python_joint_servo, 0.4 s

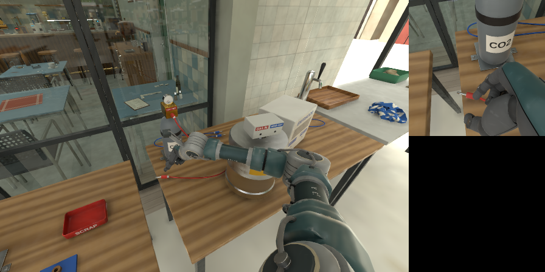R joints 36 67 -44 101 -129 51 -89, 596 -313 139, 29 54 -79, 72 -67 -19, 14, tips 15 27 124, 15 67 126, 6 44 75, -10 40 66, -21 39 59. Torso joints 729. Base. Head -44 36. Camera 116 -66 666, 58 -56 -59, -70 -72 0
arm.servo_j([0.636, 1.177, -0.768, 1.757, -2.244, 0.886, -1.545])
arm.gripper.move(0.014)
arm.move_thumb(0.015, 0.027, 0.124)
arm.move_index(0.015, 0.067, 0.126)
arm.move_middle(0.006, 0.044, 0.075)
arm.move_ring(-0.010, 0.040, 0.066)
arm.move_little(-0.021, 0.039, 0.059)
torso.move(0.729)
base.move(0.000, 0.000, 0.000)
head.move(-0.770, 0.623)

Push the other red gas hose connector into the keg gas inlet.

arm.servo_j([0.511, 1.097, -0.770, 1.634, -2.556, 0.619, -1.479])
arm.move_thumb(0.015, 0.026, 0.124)
arm.move_ring(-0.010, 0.040, 0.065)
arm.move_little(-0.022, 0.039, 0.059)
